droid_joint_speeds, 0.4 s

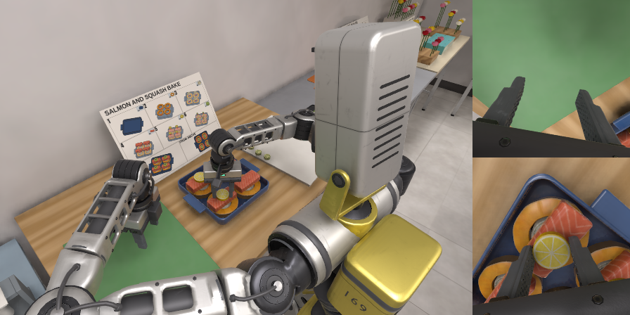R joints 86 8 -84 91 -94 96 118, 403 37 65, 0 0 -100, 57 82 0, 42. L joints 122 69 -114 117 -77 90 86, 376 300 122, 0 0 -100, 64 -77 0, 62. Torso joints 392. Base. Camera -89 412 755, 57 -50 -65, -64 -77 3

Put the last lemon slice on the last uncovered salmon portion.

[0.01, 0.00, 0.01, 0.01, 0.01, 0.01, 0.00, 0.47, 0.00, 0.00, 0.00, 0.00, 0.00, 0.00, 0.00, 0.44, 0.000, 0.000, 0.000, 0.000]
